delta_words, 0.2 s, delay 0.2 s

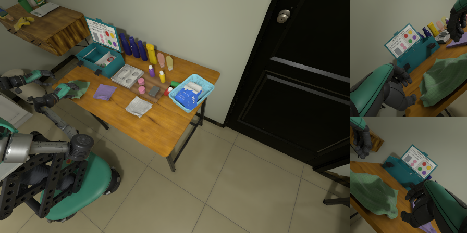R -692 739 649, 13 88 45, 23 -47 85, 28, tips 15 25 124, 21 68 125, 4 69 125, -13 69 122, -28 70 109. L -872 738 752, 31 88 35, -61 47 -64, 28, tips 15 -25 124, 21 -68 125, 4 -68 125, -13 -69 121, -27 -71 109. Base. Camera 1528, -6 86 51, 100 7 0

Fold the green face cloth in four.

R right 12 up 23 away 16 tipnear 12 ccw 1 tipleft 3 close 1t500499500r500500500l500500500 L right 1 up 22 away 13 tipnear 9 cw 2 tipleft 9 close 1t500501500i500500500r500500500l500500500 B500500500
